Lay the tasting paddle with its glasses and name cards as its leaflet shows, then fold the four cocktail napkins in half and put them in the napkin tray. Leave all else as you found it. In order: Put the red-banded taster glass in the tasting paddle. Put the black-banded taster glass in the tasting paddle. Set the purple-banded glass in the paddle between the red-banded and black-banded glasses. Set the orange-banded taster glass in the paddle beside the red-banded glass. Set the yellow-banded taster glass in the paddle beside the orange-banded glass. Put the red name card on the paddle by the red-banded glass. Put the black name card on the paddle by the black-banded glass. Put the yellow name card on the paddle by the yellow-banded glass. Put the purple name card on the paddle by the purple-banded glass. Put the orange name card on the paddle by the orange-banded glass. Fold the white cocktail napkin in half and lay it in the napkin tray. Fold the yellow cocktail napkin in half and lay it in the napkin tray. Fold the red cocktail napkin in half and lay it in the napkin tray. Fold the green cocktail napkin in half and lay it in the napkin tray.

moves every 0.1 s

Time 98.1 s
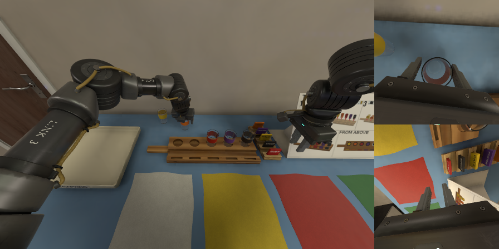C543 R602594320518598500501500600028e632506282 L498622386509591541598500479072e443538327 E500543

hold
L500500500500500500493
hold
hold
L500500500500500500493
hold
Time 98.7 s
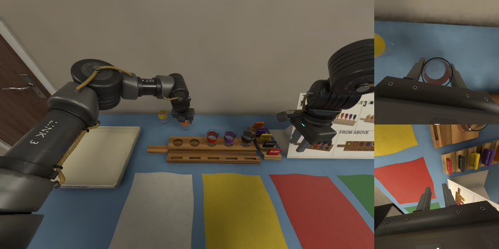C543 R602594320518598500501500600028e632506282 L498622386509591541598500479058e443538327 E500543

L500500500500500500493
hold
L500499500500500500493
hold
hold
L500500500500500500504
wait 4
L499492499
L500483499
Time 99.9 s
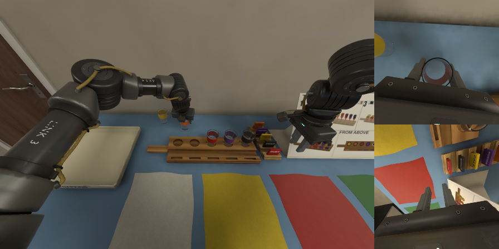C543 R602594320518598500501500600028e632506282 L498621386509591541598500478055e443537327 E500543

L500473499
L501470497500501500500e500478495
L503472491501502500500
L506480483500504501500
L509488476500506501500
